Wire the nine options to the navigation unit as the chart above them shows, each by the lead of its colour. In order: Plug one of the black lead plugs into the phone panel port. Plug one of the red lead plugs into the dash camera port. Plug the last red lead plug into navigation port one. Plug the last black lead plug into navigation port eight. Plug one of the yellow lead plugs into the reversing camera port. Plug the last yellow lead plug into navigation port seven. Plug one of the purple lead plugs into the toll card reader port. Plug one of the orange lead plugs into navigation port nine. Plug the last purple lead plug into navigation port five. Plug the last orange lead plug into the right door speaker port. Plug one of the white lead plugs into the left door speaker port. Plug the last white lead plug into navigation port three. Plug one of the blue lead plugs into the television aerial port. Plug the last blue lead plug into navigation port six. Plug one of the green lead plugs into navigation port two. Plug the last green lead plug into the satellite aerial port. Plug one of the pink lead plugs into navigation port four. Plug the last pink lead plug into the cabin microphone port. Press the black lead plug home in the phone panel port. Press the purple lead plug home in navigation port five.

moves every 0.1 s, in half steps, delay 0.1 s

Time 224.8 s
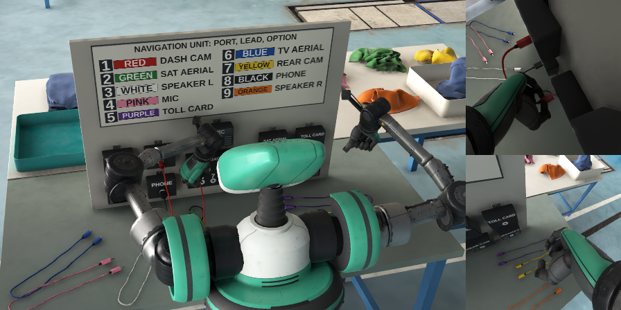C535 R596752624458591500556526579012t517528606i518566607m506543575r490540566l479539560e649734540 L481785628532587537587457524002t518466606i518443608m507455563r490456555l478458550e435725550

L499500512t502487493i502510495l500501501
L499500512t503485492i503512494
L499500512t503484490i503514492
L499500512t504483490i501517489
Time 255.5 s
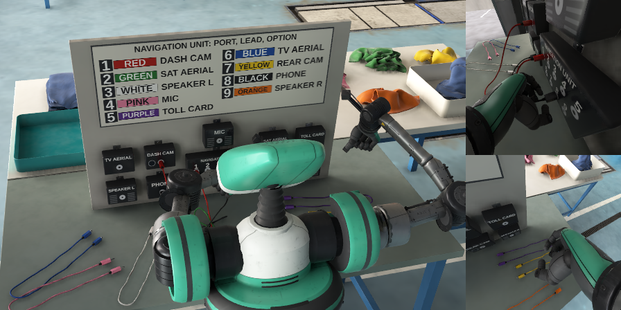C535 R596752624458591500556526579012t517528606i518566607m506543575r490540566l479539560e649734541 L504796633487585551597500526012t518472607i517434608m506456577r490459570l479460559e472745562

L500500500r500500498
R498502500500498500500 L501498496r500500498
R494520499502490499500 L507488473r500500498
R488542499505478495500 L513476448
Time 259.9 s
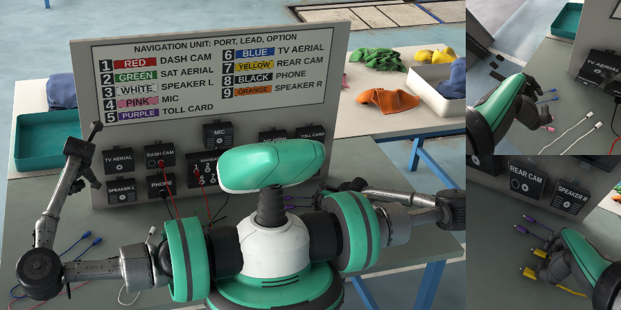C535 R577816622468595494483500599012t517528606i518566607m506543575r490540566l479539560e649740541 L406754575537591521587474459012t517472607i517434608m506456575r490460566l478461559e401736475

R500504500
R502504500t500502500i500498500
R502504500t500505500i500495500
hold
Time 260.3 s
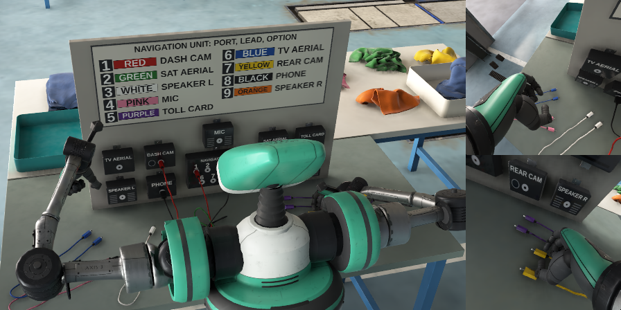C535 R577816622468595494483500599011t517528606i518566607m506543575r490540566l479539560e649740541 L406754575537591521587474459012t517472607i517434608m506456575r490460566l478461559e401736475

Ri500495500
R500504500i500495500
Rt501501500i501495500
Rt500502500i500501500
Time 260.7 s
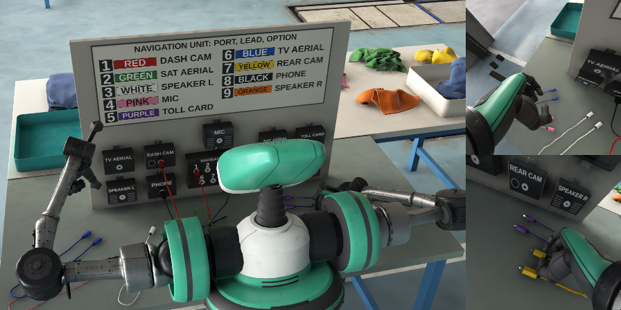C535 R577817622468595494483500599003t517533606i518560608m506543574r490540566l479539560e649740542 L406754575537591521587474459012t517472607i517434608m506456575r490460566l478461559e401736475

Rt500501500i500499500
Rt500506497i501493496m500500498r500500499l500500498
Rt502513492i503485491m500500497r500500497l501500497
Rt503519488i504481487m500500497
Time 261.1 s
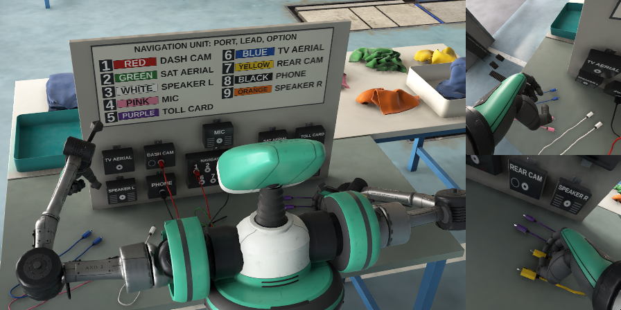C535 R577817622468595494483500599002t517534606i518558608m506543574r490540565l479539560e649740542 L406754575537591521587474459012t517472607i517434608m506456575r490460566l478461559e401736475

Rm500500497r500500497l501501497
Rt502520488i504481487m500500497r500500497
Rm500500497l500500498
Rm500500497r500500497l500500498
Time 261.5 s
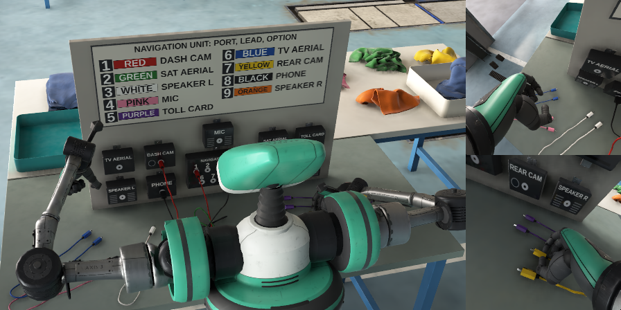C535 R577817622468595494483500599001t518535606i519558608m507544570r490540562l479540556e649740542 L406754575537591521587474459012t517472607i517434608m506456575r490460566l478461559e401736475

R500494500
R501472496i504481487m500500497r500501497l500501498
R502448492500502500500
R499434489500508500500m500500497l500501498
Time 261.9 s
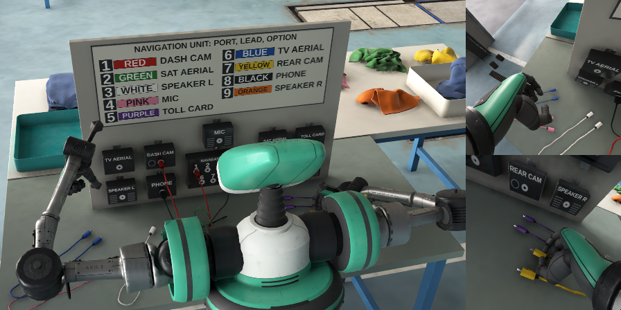C535 R577815622468595495483500599001t518535607i519557608m507544567r491540559l479540554e649740541 L406754575537591521587474459012t517472607i517434608m506456575r490460566l478461559e401736475

R492434492500518500500m500501498r499501499l500501498
R480452497500534500500
R469474500498546500500
R462486505500552502500m500501499r500501499
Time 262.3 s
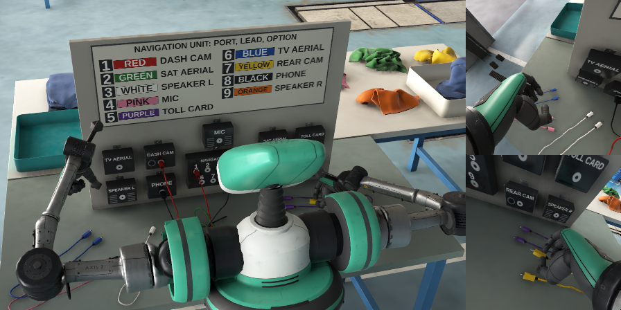C535 R576802620468595499497500600001t518535607i519557608m507544564r490541557l478541551e651739537 L406754575537591521587474459012t517472607i517434608m506456575r490460566l478461559e401736475

R462488505501556502500
R463486501502556500500
R463486499502556500500e459492580
R462488496500556500500e449488588
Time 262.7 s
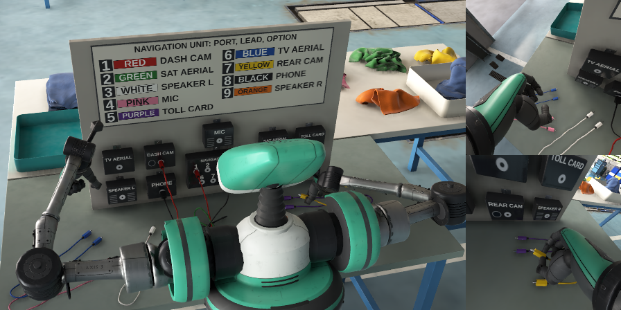C535 R568799622469594512535500594002t518535607i519557608m507545563r490542556l478541551e646739549 L406754575537591521587474459012t517472607i517434608m506456575r490460566l478461559e401736475

R460488496500556500500e440488590
R460490494500556500500e430492588
R460490494500556500500
R461490492498554500500
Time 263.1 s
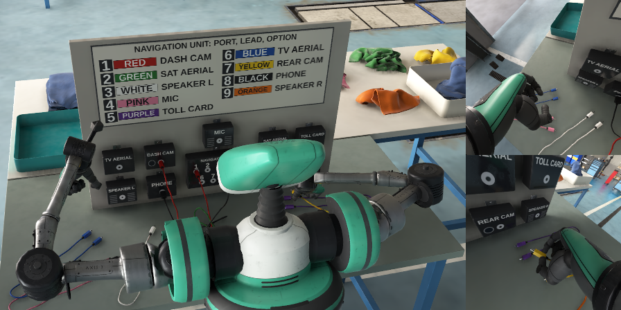C535 R560797621475594524570500572002t518535607i519557608m507545563r490542556l478541551e634737566 L406754575537591521587474459012t517472607i517434608m506456575r490460566l478461559e401736475

R458492494498554500500
R456496503498552500500e411498560
R457504516500546500500e411486550
R465514541500530500500e423474536
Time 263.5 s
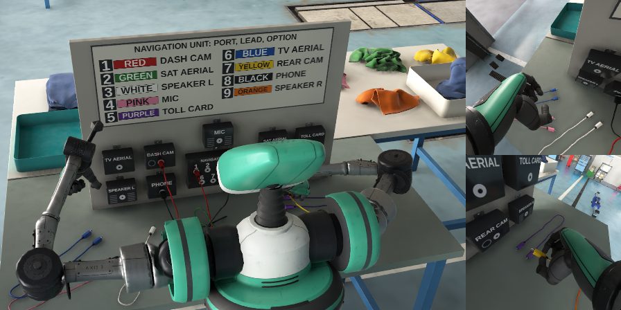C535 R552795621486594531592500540002t518535607i519557608m507545563r490542556l478541551e616736580 L406754575537591521587474459012t517472607i517434608m506456575r490460566l478461559e401736475

R473522559500516500500e440482524
R482524562
R487522550
R493514529
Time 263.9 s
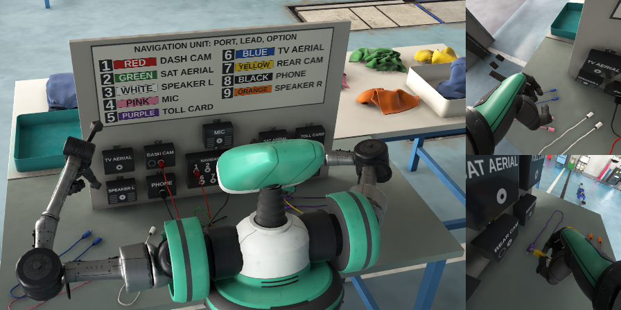C535 R546799632492594533597499525002t518535607i519557608m507545563r490542556l478541551e603733586 L406754575537591521587474459012t517472607i517434608m506456575r490460566l478461559e401736475

hold
hold
hold
R502502509492496500500
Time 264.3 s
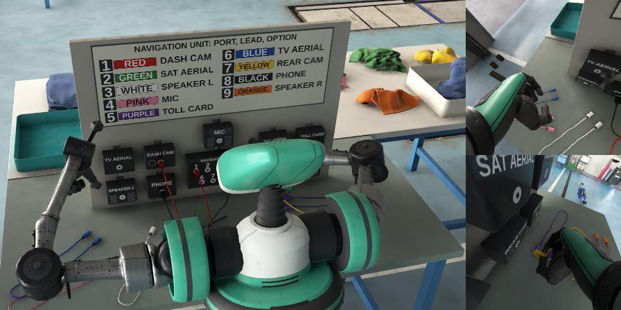C535 R545801635492594533597500525002t518535607i519557608m507545563r490542556l478541551e601734587 L406754575537591521587474459012t517472607i517434608m506456575r490460566l478461559e401736475

R502504517486494499500
R501504521484494496500
R500504523486494497500
R498502524
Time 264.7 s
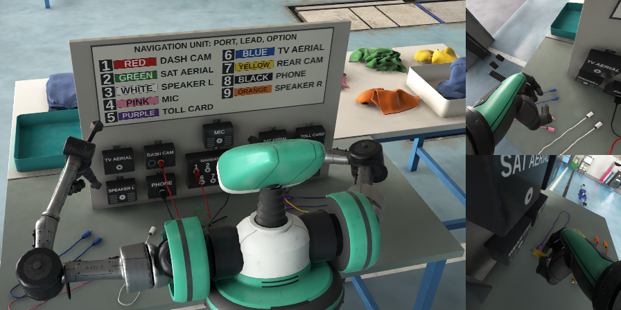C535 R545802638492596526596500528002t518535607i519557608m507545563r490542556l478541551e600734587 L406754575537591521587474459012t517472607i517434608m506456575r490460566l478461559e401736475

R496500524498498500500
R496500516
hold
hold
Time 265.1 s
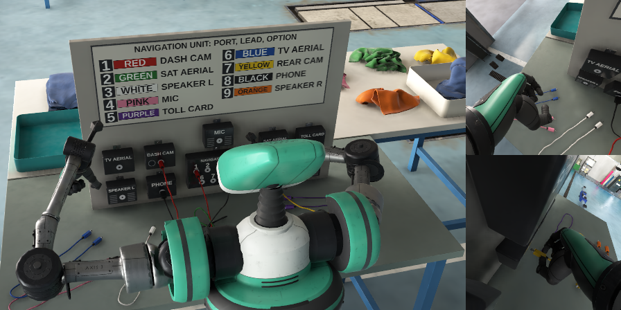C535 R545803642492597522595501530002t518535607i519557608m507545563r490542556l478541551e597735588 L406754575537591521587474459012t517472607i517434608m506456575r490460566l478461559e401736475

hold
hold
hold
hold
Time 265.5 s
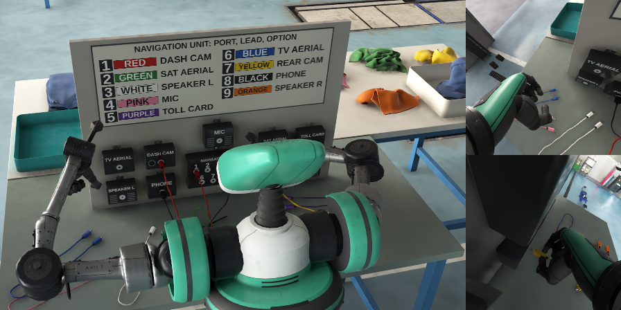C535 R545803642492597522595501530002t518535607i519557608m507545563r490542556l478541551e597735588 L406754575537591521587474459012t517472607i517434608m506456575r490460566l478461559e401736475

hold
R500498500498500500500
R500498502496500499500
R500498502496500499500
R500498502
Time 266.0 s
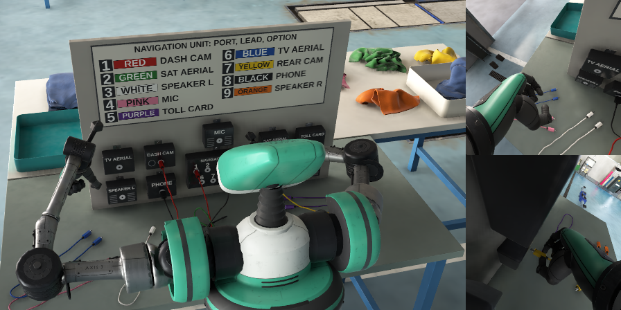C535 R545802643493598521595501530002t518535607i519557608m507545563r490542556l478541551e597735588 L406754575537591521587474459012t517472607i517434608m506456575r490460566l478461559e401736475

R499498506498500500500
R496500509
R496500509
R496500507
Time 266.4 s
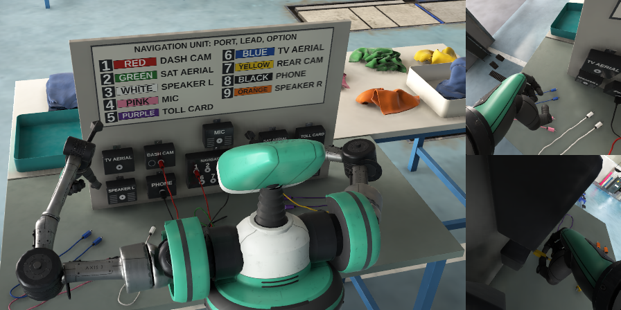C535 R544802644493598519595501530002t518535607i518557608m507545563r490542556l478541551e595735588 L406754575537591521587474459012t517472607i517434608m506456575r490460566l478461559e401736475

R496502509
R496502509
R493500511
R493500511
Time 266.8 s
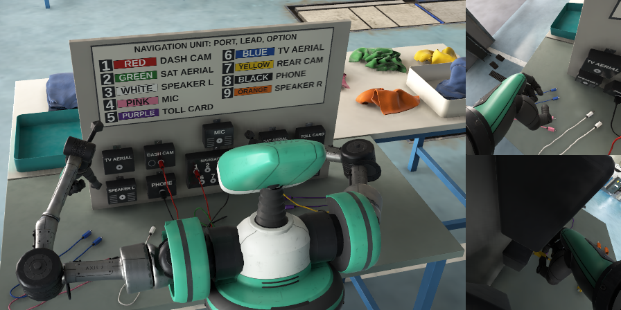C535 R544803645493598519595501530002t517535607i518557608m507545563r490542556l478541551e595735588 L406754575537591521587474459012t517472607i517434608m506456575r490460566l478461559e401736475

R493500511
R493500511
R491498510
R491498510
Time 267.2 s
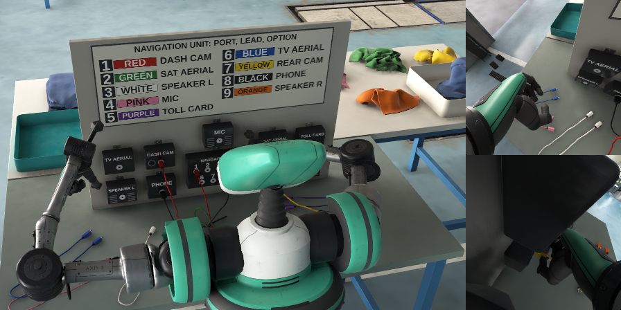C535 R544802645493598520595501530002t516535607i518558608m507545563r490542556l478541551e594735588 L406754575537591521587474459012t517472607i517434608m506456575r490460566l478461559e401736475

R491498510
R491498512
R491498512500498500500
R489498512
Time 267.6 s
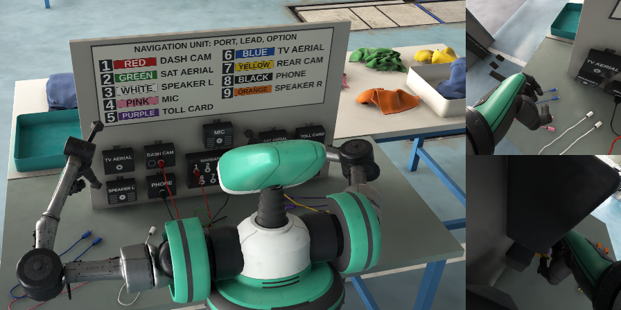C535 R544802646493598520596501530002t516535607i518558608m507545563r490542556l478541551e593735589 L406754575537591521587474459012t517472607i517434608m506456575r490460566l478461559e401736475

R489500510
R491498510
hold
hold
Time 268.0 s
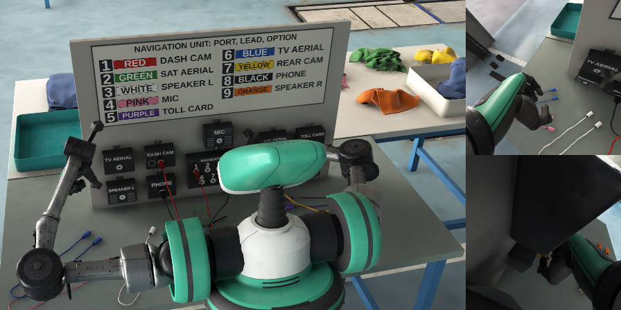C535 R543802646493598519595501530002t516535607i518558608m507545563r490542556l478541551e593735589 L407754575537591521587474459012t517472607i517434608m506456575r490460566l478461559e401736475

hold
R493498504
R496498501
R499498498t505520487r500501500
R501498494t504515491i503485491
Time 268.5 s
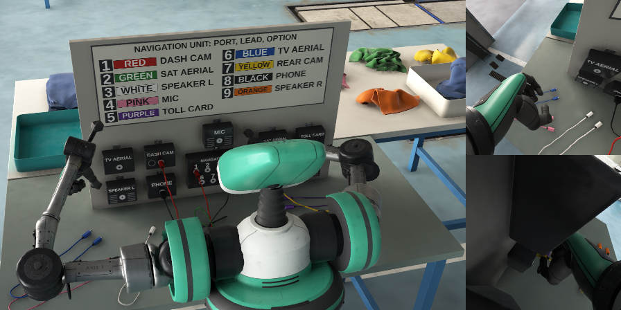C535 R543802646493598520595501530002t516535607i518558608m507545563r490542556l478541551e593735589 L406754575537591521587474459012t517472607i517434608m506456575r490460566l478461559e401736475

Rt501506497i501494497
Rt499500500i499500500r500499500
Rt499499500i499501500
Rt499498500i500502500
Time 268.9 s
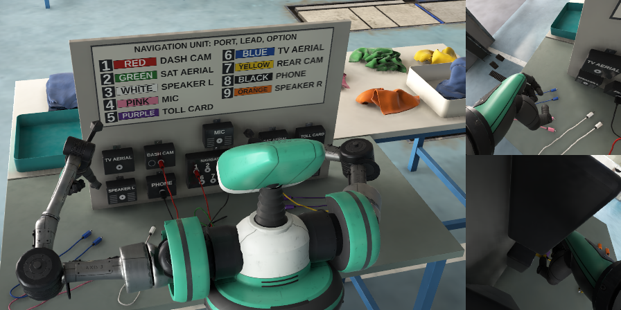C535 R543802646493598519595501530002t516534607i518558609m507545563r490542556l478541551e594735589 L406754575537591521587474459012t517472607i517434608m506456575r490460566l478461559e401736475

Rt500497501i500503500
Rt500494501i499507500m500499502r500500501l500499501
Rt501496500i499505500m500499505r500498503l501498503
Rt501498499m500500506r500499506l501498505
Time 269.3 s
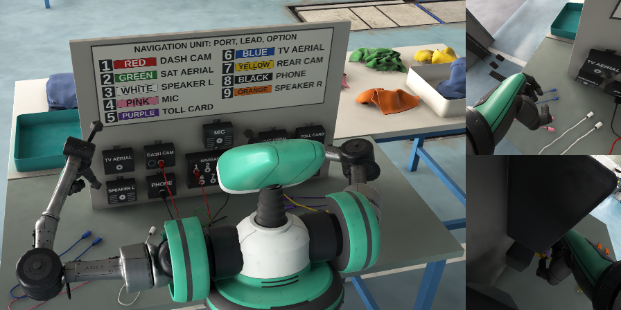C535 R544802646493598519595501531009t516530608i518564609m507545564r490542557l478541552e594735588 L406754575537591521587474459012t517472607i517434608m506456575r490460566l478461559e401736475

Ri500500499m500500506
R500500498502500500500m500500506r500500503
R502500490510500502500m500499505r500500502l500500502
R505498481517500506500t501500500r500500502
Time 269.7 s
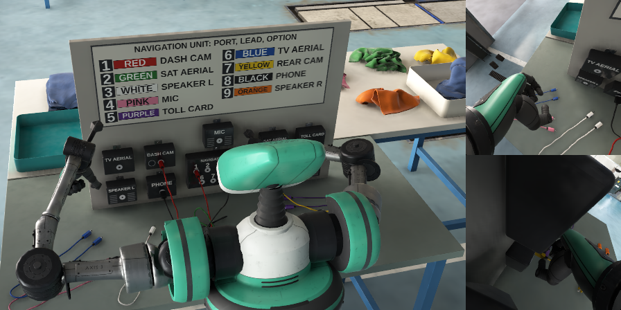C535 R544802645493598521595501531010t517529607i518565608m507544572r490540562l479539556e594735588 L406754575537591521587474459012t517472607i517434608m506456575r490460566l478461559e401736475

R508496475521500507500r500500502l500500502
R509496473523500508500r500500502l500500502
R506498475521500505500r500500502
R503500480519500505500
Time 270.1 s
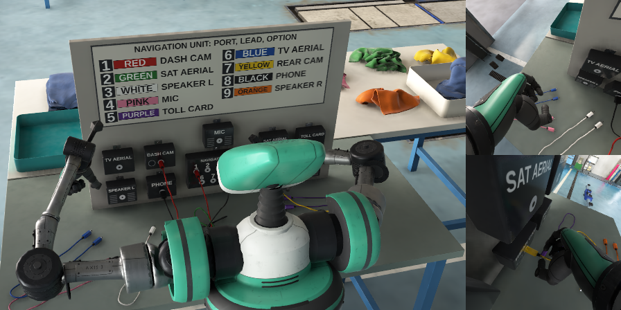C535 R545801641488593535595501531010t518529607i518565608m507544574r490540565l479539559e601734587 L406754575537591521587474459012t517472607i517434608m506456575r490460566l478461559e401736475

R503500488
R501500496504500501500
hold
R500500500
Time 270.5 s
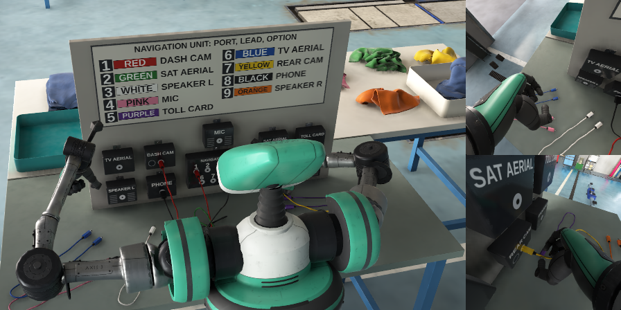C535 R545801639486590542595500531010t518529607i518565608m507544574r490540566l479539559e604735586 L406754575537591521587474459012t517472607i517434608m506456575r490460566l478461559e401736475

R501498496t500499500i500501500
R508484477
R513468456i500501500
R518458438498496500500
R522458431498490500500
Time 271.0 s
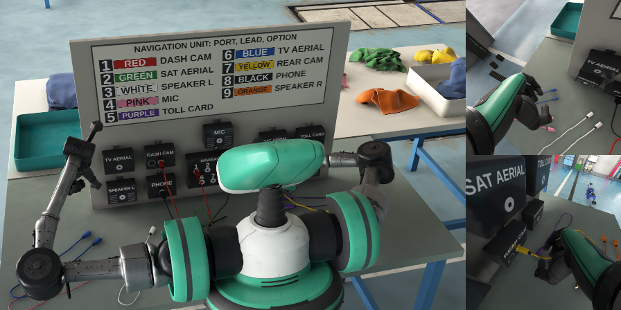C535 R547798635486590542595500531011t518528607i518566608m507544574r490540566l479539559e607733585 L406754575537591521587474459012t517472607i517434608m506456575r490460566l478461559e401736475

R526472438497474497500
R528490447493458496500
R530500448491450494500
R528498445491448494500
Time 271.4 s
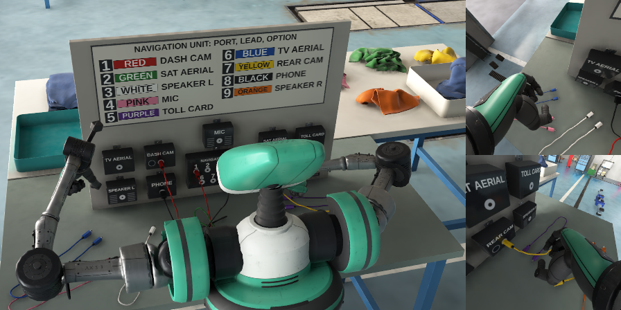C535 R551792622480591536588500547011t518528607i518566608m507544574r490540566l479539559e619731578 L406754575537590521587474459012t517472607i517434608m506456575r490460566l478461559e401736475

R522480454491450494500
R519462466493454494500
R511458480495464495500
R507466489497474495500
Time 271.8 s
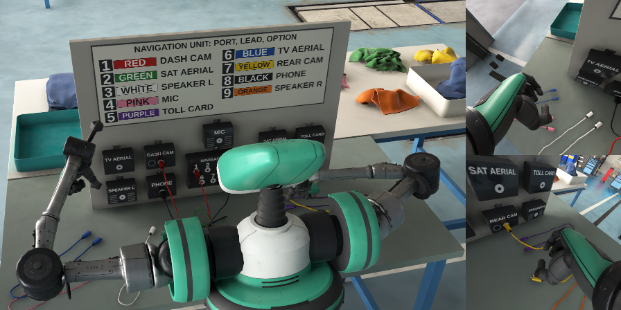C535 R556788612474594523566500576011t518528607i518566608m507544574r490540566l479539559e634731565 L406754575537590521587474459012t517472607i517434608m506456575r490460566l478461559e401736475

R503482497499486498500
hold
hold
R500498500500500500500 B499500500
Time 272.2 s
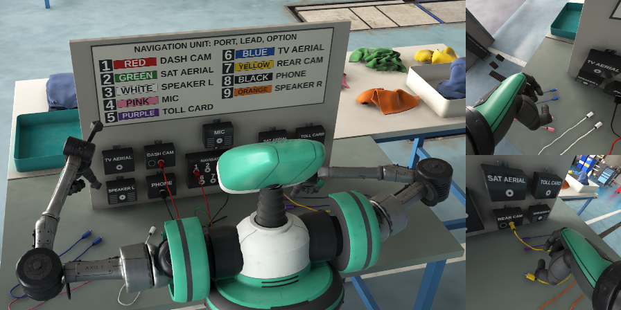C535 R557784610473595518556500583011t518528607i518566608m507544574r490540566l479539559e638731561 L406754575537591521587474459012t517472607i517434608m506456575r490460566l478461559e401736475

B490500500
B476500500
B465500500
B464500500
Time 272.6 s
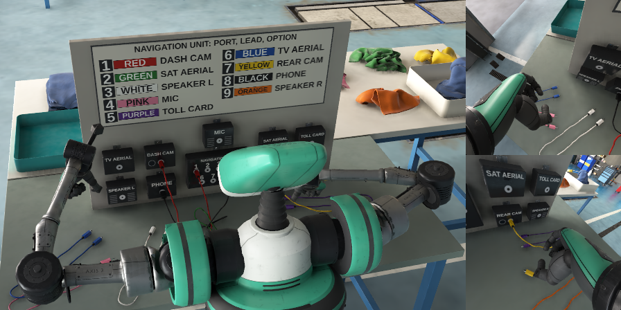C535 R558785605473595518556500583011t518528607i518566608m507544574r490540566l479539559e640731556 L407755570537591520587474459012t517472607i517434608m506456575r490460566l478461559e402736470

B474500500
hold
hold
hold
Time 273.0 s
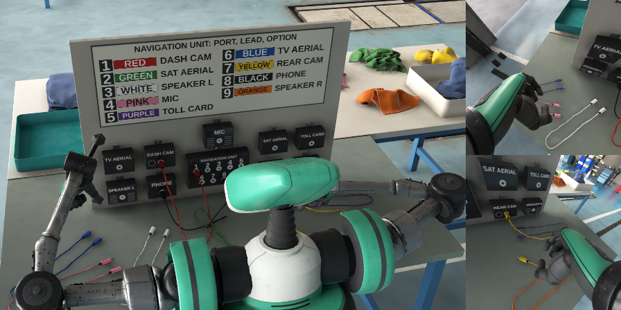C535 R561783594473594519556499583011t518528607i518566608m507544574r490540566l479539559e642731546 L410753559537590522587475459012t517472607i517434608m506456575r490460566l478461559e405736460

hold
R502494490
hold
hold
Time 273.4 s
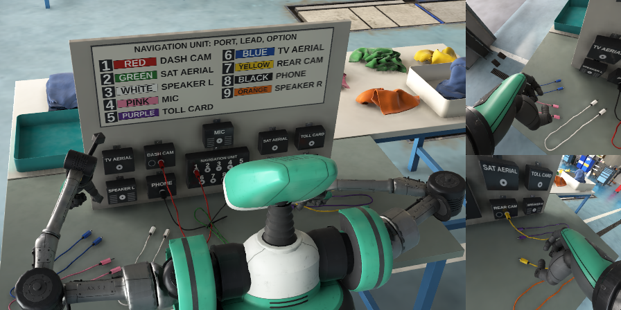C535 R561784595473594519556500583011t518528607i518566608m507544574r490540566l479539559e642731546 L410754560537591521587474459012t517472607i517434608m506456575r490460566l478461559e405736460

hold
hold
hold
R500530498
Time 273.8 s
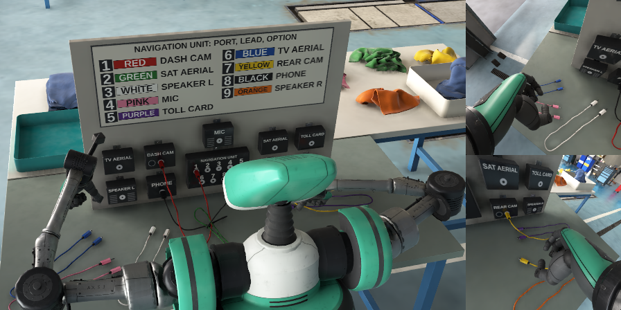C535 R561784596473595518556500583011t518528607i518566608m507544574r490540566l479539559e642731546 L410754561537591521587474459012t517472607i517434608m506456575r490460566l478461559e405736460

R500564500
R500586502
R500590502
R502582500
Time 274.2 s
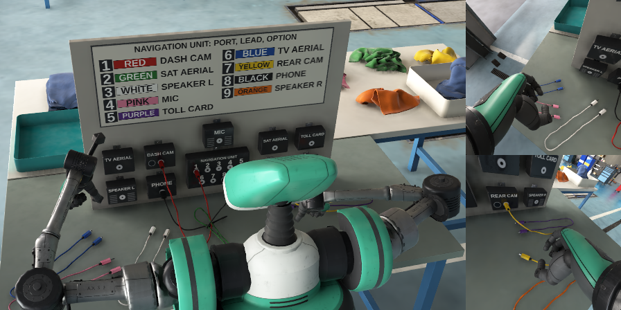C535 R561798596473595518556500583011t518528607i518566608m507544574r490540566l479539559e641734548 L410754561537591521587474459012t517472607i517434608m506456575r490460566l478461559e405736460

R502564499
R500536498
hold
hold
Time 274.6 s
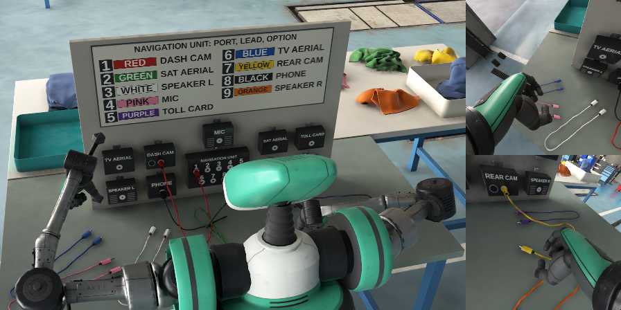C535 R561809595473595518556500583011t518528607i518566608m507544574r490540566l479539559e639738550 L410754561537591521587474459012t517472607i517434608m506456575r490460566l478461559e405736460

hold
hold
R488510515501500502500e488496515
R476520531504500507500e475500527
R473526532504502507500
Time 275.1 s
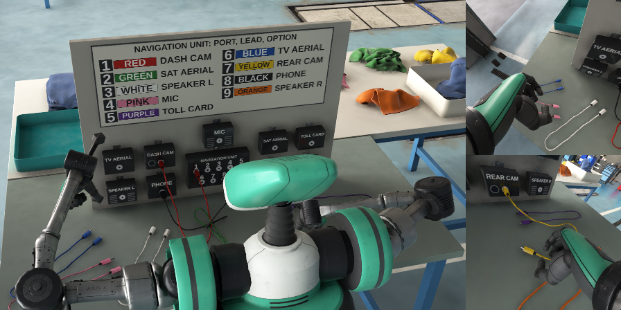C535 R559810598472594519556500583011t518528607i518566608m507544574r490540566l479539559e638738551 L410754560537591521587474459012t517472607i517434608m506456575r490460566l478461559e405736460

R480528524503502505500
R488526515
R494526507
R498516501
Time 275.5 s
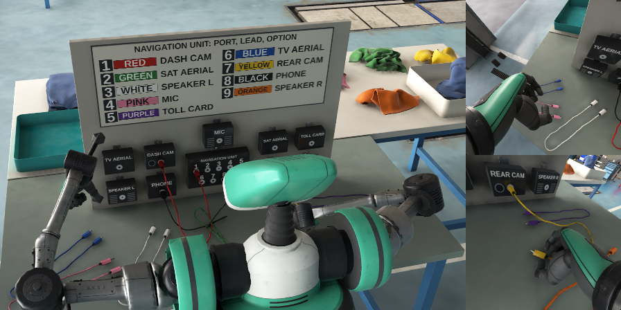C535 R555816602469593521557500582011t518528607i518566608m507544574r490540566l479539559e633740556 L410754561537591521587474459012t517472607i517434608m506456575r490460566l478461559e405736460

hold
hold
Rt500503500i500497500
Rt500505500i501495500
hold
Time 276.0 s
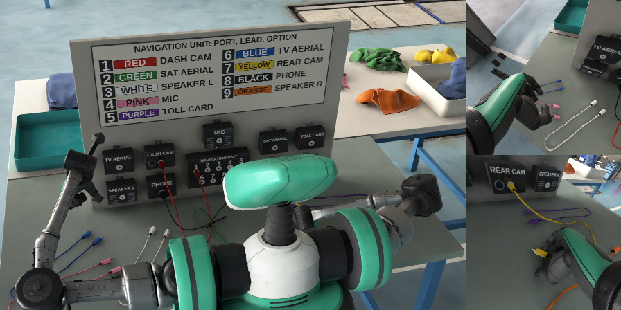C535 R555818602469593521557500582009t518530607i518564608m507544574r490540566l479539559e632740557 L410754561537591521587474459012t517472607i517434608m506456575r490460566l478461559e405736460

Ri501495500
Ri500495500
Rt500501500i500495500
Rt500502500i500495500
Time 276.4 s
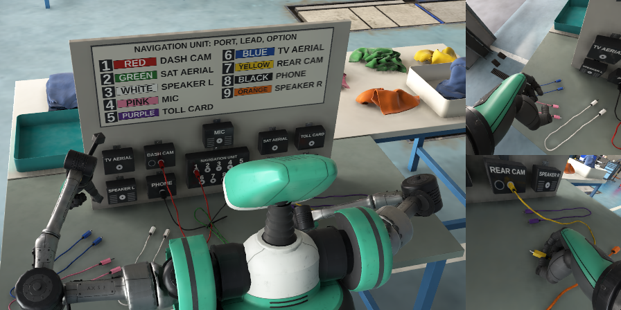C535 R555818602469593521557500582003t518533607i519559608m507544574r490540566l479539559e632740557 L410754561537591521587474459012t517472607i517434608m506456575r490460566l478461559e405736460

Rt500502498i501497498
Rt501510493i502490493m500500498r500500498l500500498
Rt502518489i504484488m500500497r500500497l501500497
Rt502520488i504482487m500500497
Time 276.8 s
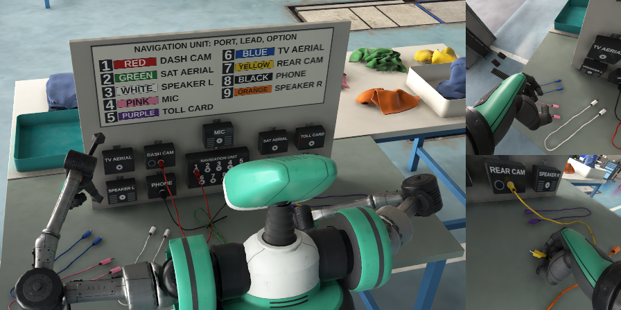C535 R555818602469593521557500582002t518534606i518557608m507544573r490540565l478539558e632740557 L410754561537591521587474459012t517472607i517434608m506456575r490460566l478461559e405736460

Rt501517491i503484490m500500497r500500497l501501497
Rt501512494i503488493m500500497r500500497
Rt500509496i501490495m500500497l500500498
Rm500500497r500500497l500500498
